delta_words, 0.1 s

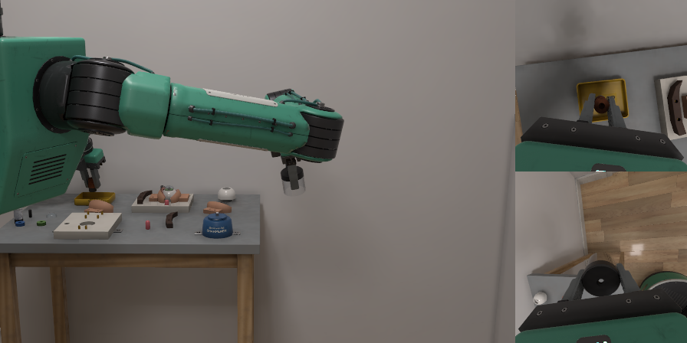R 93 395 1639, 16 96 24, 9 22 -97, 58. L -518 495 1978, 11 93 34, 95 0 -31, 23. Base. Camera 1355, 0 22 97, 100 0 0

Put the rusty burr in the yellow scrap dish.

R right 0 close 10 L right 1 down 3 away 1 close 23 B500500500
